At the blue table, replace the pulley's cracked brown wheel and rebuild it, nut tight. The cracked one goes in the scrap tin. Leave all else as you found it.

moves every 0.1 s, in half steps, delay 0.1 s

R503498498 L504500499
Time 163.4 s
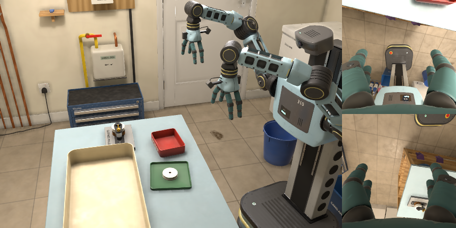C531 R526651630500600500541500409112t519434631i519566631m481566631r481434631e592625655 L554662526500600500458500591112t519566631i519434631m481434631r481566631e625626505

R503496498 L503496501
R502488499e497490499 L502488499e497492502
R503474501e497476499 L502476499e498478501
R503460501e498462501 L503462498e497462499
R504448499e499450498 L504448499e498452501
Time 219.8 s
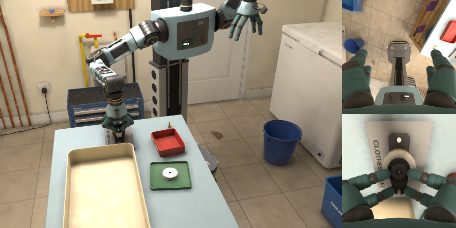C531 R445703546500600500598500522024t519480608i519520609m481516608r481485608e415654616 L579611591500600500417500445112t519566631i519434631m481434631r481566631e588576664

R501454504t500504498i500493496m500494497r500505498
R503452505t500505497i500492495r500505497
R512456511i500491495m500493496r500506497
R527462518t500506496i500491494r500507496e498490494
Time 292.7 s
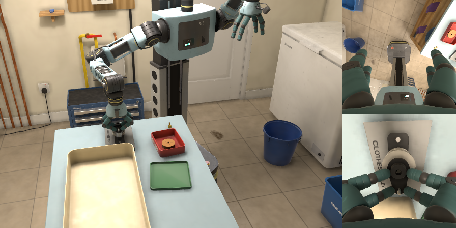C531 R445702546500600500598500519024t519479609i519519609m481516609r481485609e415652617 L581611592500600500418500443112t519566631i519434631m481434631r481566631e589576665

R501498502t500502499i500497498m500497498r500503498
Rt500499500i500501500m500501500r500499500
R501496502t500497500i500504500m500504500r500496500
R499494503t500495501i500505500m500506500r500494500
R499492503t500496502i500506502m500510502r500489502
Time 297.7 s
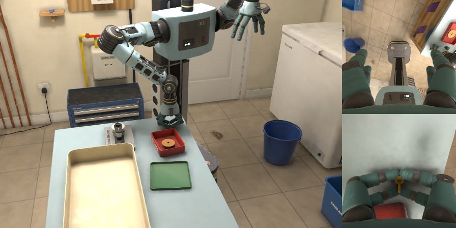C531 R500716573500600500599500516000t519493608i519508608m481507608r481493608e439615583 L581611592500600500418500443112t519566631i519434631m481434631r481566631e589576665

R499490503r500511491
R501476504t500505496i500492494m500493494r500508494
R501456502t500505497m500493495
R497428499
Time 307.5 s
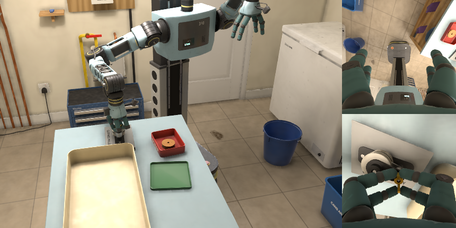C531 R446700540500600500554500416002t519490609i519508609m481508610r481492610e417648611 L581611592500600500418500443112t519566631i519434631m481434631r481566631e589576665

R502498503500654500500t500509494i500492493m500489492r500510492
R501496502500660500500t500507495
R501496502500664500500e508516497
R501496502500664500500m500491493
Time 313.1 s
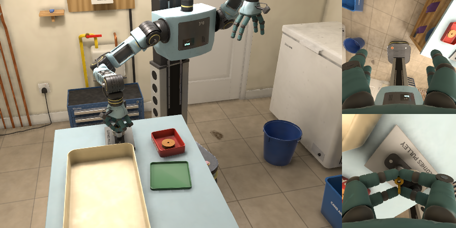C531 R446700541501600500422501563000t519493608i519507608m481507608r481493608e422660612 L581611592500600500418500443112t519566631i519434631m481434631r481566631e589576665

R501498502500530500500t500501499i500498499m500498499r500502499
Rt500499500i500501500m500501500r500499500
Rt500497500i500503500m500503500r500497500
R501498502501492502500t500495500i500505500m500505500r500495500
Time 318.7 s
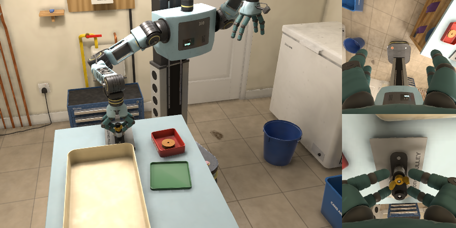C531 R447700541500600500405500470027t519479609i519522609m481522609r481478609e419654611 L581611592500600500418500443112t519566631i519434631m481434631r481566631e589576665

R499498503499336498500
R499498503500336500500
R501496502500334500500
R501496502500334500500
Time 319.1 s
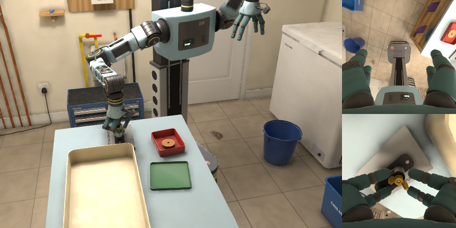C531 R447700541500600500464500407027t519479609i519522609m481522609r481478609e417650611 L581611592500600500418500443112t519566631i519434631m481434631r481566631e589576665

R501498504500342500500t500505500i500495500m500495500r500505500
R501498504500384500500e496484498
R501498504500432500500t500505500m500495500
Rt500505500i500495500m500495500r500505500
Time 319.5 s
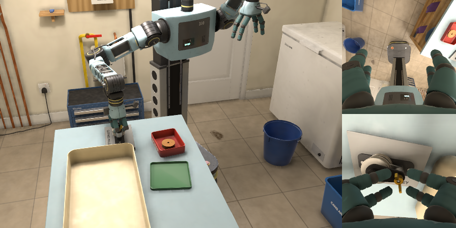C531 R447700541500600500545500411021t519482609i519519609m481519609r481481609e416648611 L581611592500600500418500443112t519566631i519434631m481434631r481566631e589576665

Rt500505500i500495500m500495500r500505500
Rt500505500m500495500r500505500
Rt500505500i500495500m500495500r500505500
Rt500505500i500495500m500495500r500505500
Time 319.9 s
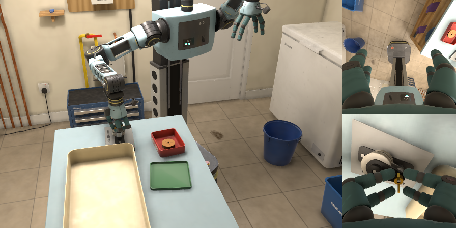C531 R447700541500600500556500417010t519488609i519514609m481514609r481487609e416647611 L581611592500600500418500443112t519566631i519434631m481434631r481566631e589576665

Rt500505500m500495500r500505500
R501498502500508500500t500499500i500495500m500495500r500505500
R501498502500550500500i500495500m500499500r500500501
R501500502500598500500t500502499i500498499m500498498r500502499
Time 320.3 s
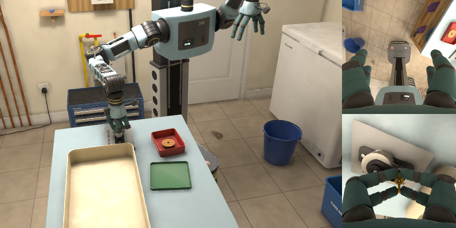C531 R447700541500600500556500417001t519492609i519510609m481509609r481491609e416647611 L581611592500600500418500443112t519566631i519434631m481434631r481566631e589576665

R499500503500636500500t500506496i500497496m500494495r500505495
R499498503500654500500t500509495i500494494m500490493r500509493e504514499
R501498502500662500500t500508495i500493494m500490493r500509493
R501498502500664500500t500506496m500491493
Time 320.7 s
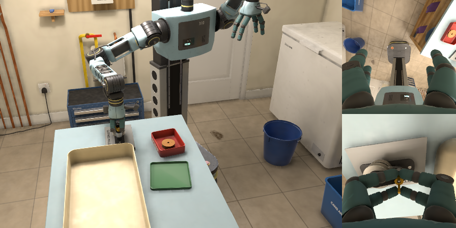C531 R447700541500600500498500400000t519492608i519508608m481508609r481492608e417649611 L581611592500600500418500443112t519566631i519434631m481434631r481566631e589576665

R501498502500666500500
R499498503500666500500e509518499
R499498503500666500500
R499496503498664501500
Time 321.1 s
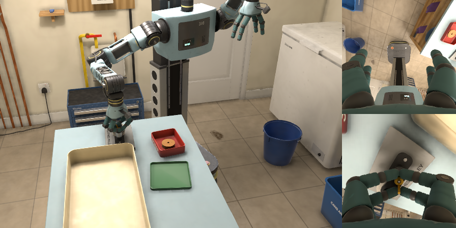C531 R447700541500600500421501439000t519493608i519507608m481507608r481493608e418652611 L581611592500600500418500443112t519566631i519434631m481434631r481566631e589576665

R499496503501664502500e512522500
R501498502500664500500
R501498502500666500500
R502498503500658500500e518528498
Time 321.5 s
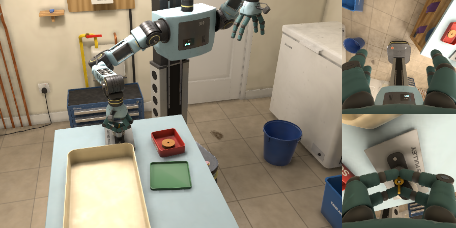C531 R446700541500600500403500524000t519493608i519507608m481507608r481493608e420656612 L581611592500600500418500443112t519566631i519434631m481434631r481566631e589576665

R502498503501616502500
Rt500504497i500494496m500494495r500507495
R502496503501528502500t500501499i500498498m500498498r500502498
R501496502500510500500t500499500i500501500m500501500r500499500
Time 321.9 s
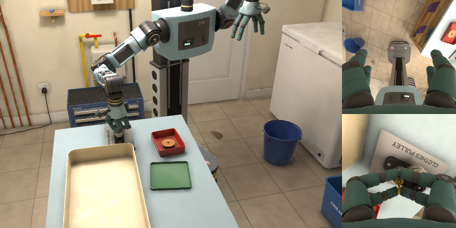C531 R446700541500600500441500580000t519493608i519508608m481507608r481493608e422660612 L581611592500600500418500443112t519566631i519434631m481434631r481566631e589576665

Rt500497500i500503500m500503500r500496500
R501498502498494501500t500495500i500505500m500504500r500495500
R501498504498452501500t500487500i500514500m500513499r500486500
R501498504500402500500m500513499r500489500
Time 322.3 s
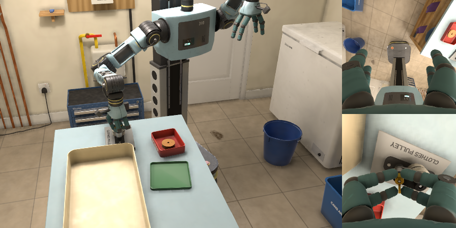C531 R447700540500600500444500583004t519490608i519511608m481511609r481490608e422660612 L581611592500600500418500443112t519566631i519434631m481434631r481566631e589576665

R499498503500364500500i500508500m500509500r500492500
R499498503500346500500i500503500m500503500
R499498503500338500500e483466497
R499498503500336500500
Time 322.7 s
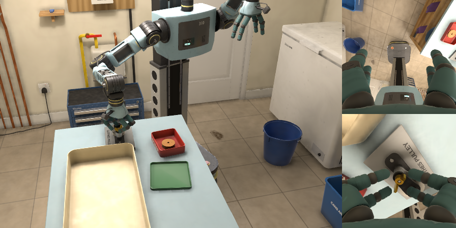C531 R447700541500600500407500536027t519479609i519522609m481522609r481479609e420657612 L581611592500600500418500443112t519566631i519434631m481434631r481566631e589576665

R501498502500336500500
R501498502502336499500
R501498502501336497500e491474497
R499498503502336499500
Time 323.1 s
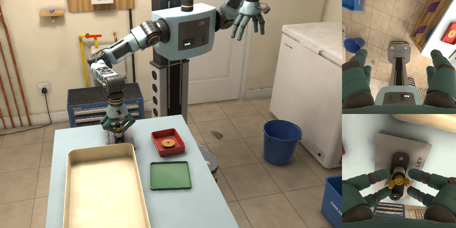C531 R447700540499600500414500450027t519478609i519522609m481522609r481479609e418653611 L581611592500600500418500443112t519566631i519434631m481434631r481566631e589576665

R499498503499336498500
R501498504500334500500
R501498504500334500500e493480497
R501498502500342500500t500505500i500495500m500496500r500505500
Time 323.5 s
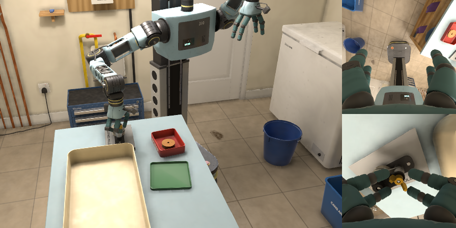C531 R447700541500600500485500401027t519478609i519522609m481522609r481479609e417649611 L581611592500600500418500443112t519566631i519434631m481434631r481566631e589576665

R501498502500384500500
R501498502500432500500m500496500
Rt500505500i500496500m500496500r500505500
Ri500496500m500496500r500505500
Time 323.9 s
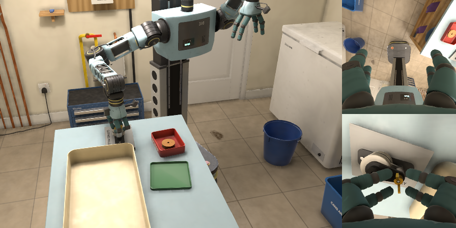C531 R447700540500600500549500413019t519482609i519518609m481519609r481482609e416647611 L581611592500600500418500443112t519566631i519434631m481434631r481566631e589576665

Rt500505501i500496501m500496501
Rt500505500i500496500m500496500r500505500
Rt500505500i500495500m500495500r500505500
Rt500505500i500495500m500495500
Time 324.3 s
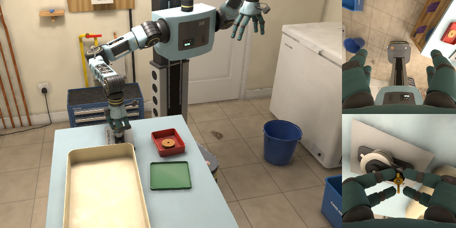C531 R447700540500600500556500417009t519488609i519513609m481514609r481488609e416647611 L581611592500600500418500443112t519566631i519434631m481434631r481566631e589576665

Rt500499500i500495500m500495500r500505500
R501498502500506500500i500495500m500495500r500499500
R501498502500544500500t500499499i500497500m500495500
R499498503500594500500t500504498i500498498m500498498r500503498e502504499
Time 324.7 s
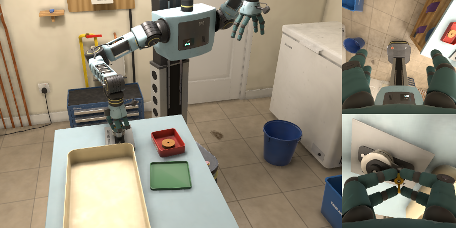C531 R447700541500600500556500417002t519490609i519508609m481509609r481491609e416647611 L581611592500600500418500443112t519566631i519434631m481434631r481566631e589576665

R501498504500634500500t500507496i500495495m500495495r500508495
R501498504500654500500t500508495i500492493m500492492r500512492
R501496504500660500500r500510493
R501496502500664500500e507516500
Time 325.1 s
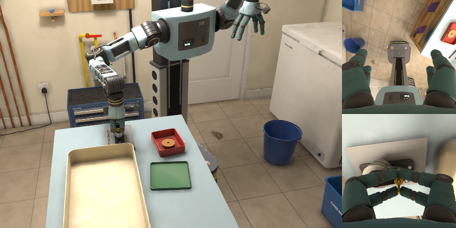C531 R447700541500600500511500401000t519492608i519507608m481508608r481492608e417649611 L581611592500600500418500443112t519566631i519434631m481434631r481566631e589576665

R501496502498664501500
R501496502498664501500
R501496502498664501500e509520499
R501496502500666500500
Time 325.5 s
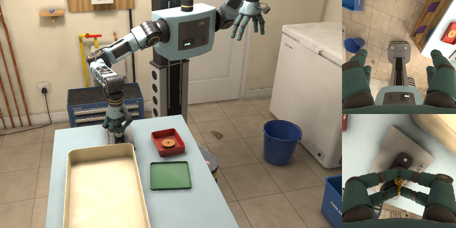C531 R446700541500600500422500437000t519492608i519507608m481508608r481493608e418652611 L581611592500600500418500443112t519566631i519434631m481434631r481566631e589576665

R501496502500666500500
R501496502500666500500e513524498
R501496502500664500500
R501496502501660502500
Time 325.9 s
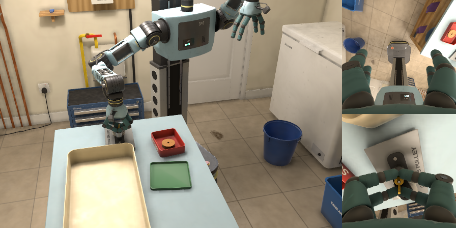C531 R446700541501600500402501522000t519492608i519507608m481508608r481493608e420656612 L581611592500600500418500443112t519566631i519434631m481434631r481566631e589576665

R501496502501620502500
R501496502501572502500t500504497i500494495m500493495r500507495
Rt500502499i500498498m500497498r500502498
R501496502500512500500t500499500i500501500m500501500r500499500
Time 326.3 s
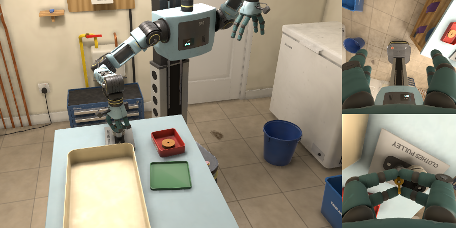C531 R446700541500600500440500580000t519492608i519507608m481508608r481493608e422660612 L581611592500600500418500443112t519566631i519434631m481434631r481566631e589576665

Rt500497500i500503500m500503500r500497500
R501496502500496500500t500495500i500504500m500504500r500495500
R499498503500456500500t500487500i500514500m500513500r500486500
R499498503500406500500t500489500r500488500e486474500
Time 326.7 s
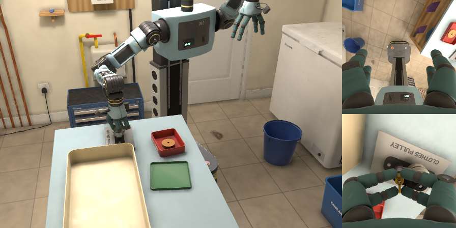C531 R447700541500600500444500583004t519489608i519510609m481511609r481491608e422661612 L581611592500600500418500443112t519566631i519434631m481434631r481566631e589576665

R501498504500366500500i500509500m500508500r500491500
R501498504500346500500t500498500
R501498504499340498500
R499498503499336498500e484470498
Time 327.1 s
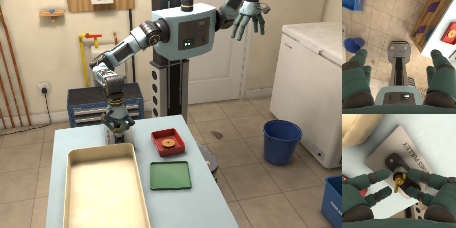C531 R447700541500600501407500538027t519479609i519521609m481521609r481479609e420657611 L581611592500600500418500443112t519566631i519434631m481434631r481566631e589576665

R501498502499336498500
R501498502500336500500
R501498502500336500500
R499498503500336500500e492476498
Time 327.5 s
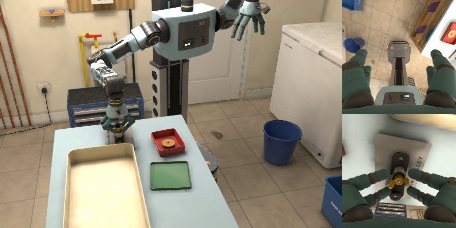C531 R447700541500600500412500452027t519479609i519522609m481522609r481478609e418652611 L581611592500600500418500443112t519566631i519434631m481434631r481566631e589576665

R499498503500334500500
R501498504500334500500
R502498503499336498500
R499498503500342500500t500504500i500496500m500495500r500504500e495480496
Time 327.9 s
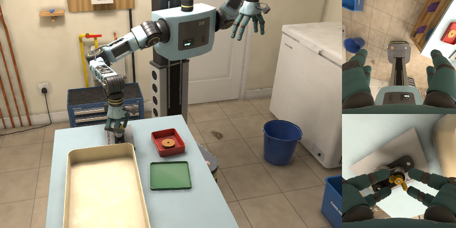C531 R447700541500600500483500401027t519479609i519522609m481522609r481478609e417649611 L581611592500600500418500443112t519566631i519434631m481434631r481566631e589576665

R499498503500380500500i500495500
R499498503500426500500t500505500m500495500r500505500
Rt500505500i500495500m500495500r500505500
Ri500495500m500495500r500505500
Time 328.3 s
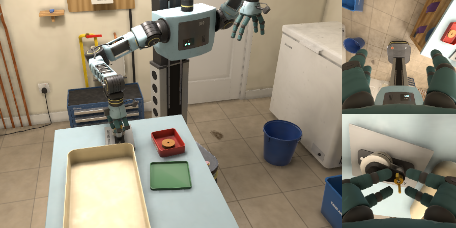C531 R447700541500600500552500414019t519483609i519518609m481517609r481482609e416647611 L581611592500600500418500443112t519566631i519434631m481434631r481566631e589576665

Rt500505500i500495500m500495500r500504500
Rt500505500i500495500m500495500r500504500
Ri500495500m500495500r500504500
Rt500505500i500495500m500495500r500504500
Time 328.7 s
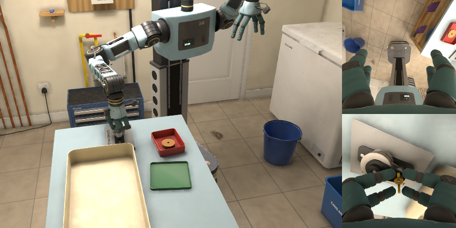C531 R447700541500600500556500417009t519488609i519513609m481513609r481487609e416647611 L581611592500600500418500443112t519566631i519434631m481434631r481566631e589576665

Rt500505500i500495500m500495500r500504500
R501498502500528500500t500499500i500495500m500501500r500504500
R501498502500574500500t500500499i500499500m500499500r500500501
R501498502500620500500t500503498i500497497m500496497r500503498
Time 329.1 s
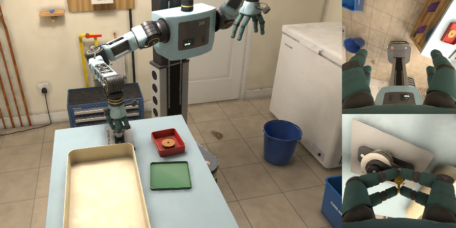C531 R447700541500600500554500416000t519492610i519508609m481508610r481491609e416647611 L581611592500600500418500443112t519566631i519434631m481434631r481566631e589576665

R501498502500648500500t500507496i500494495m500491494r500506495e504512499
R502498503500660500500t500508494i500491492m500489491r500509492
R502498503500662500500t500507495m500490492
R502496503500664500500m500491493e506514498
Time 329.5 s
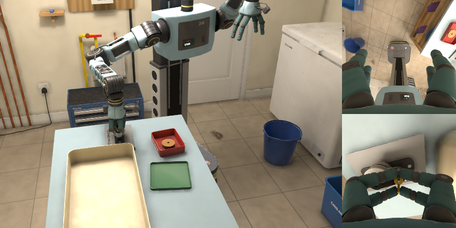C531 R446700541500600500487500401000t519492609i519507608m481507609r481492608e417649611 L581611592500600500418500443112t519566631i519434631m481434631r481566631e589576665

R502496503500664500500i500492494r500508494
R502496503500666500500
R501496502501666502500
R501496502499666503500e511520498
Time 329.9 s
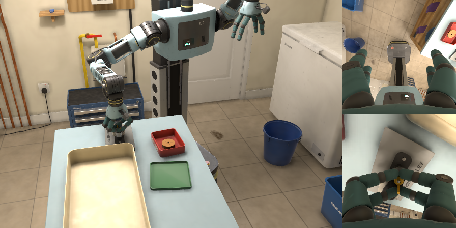C531 R446701541501600500414501448000t519493608i519507608m481507608r481492608e418652612 L581611592500600500418500443112t519566631i519434631m481434631r481566631e589576665

R501496502499664503500
R501496502498664501500
R501496502500664500500e516528499
R501496502500638500500
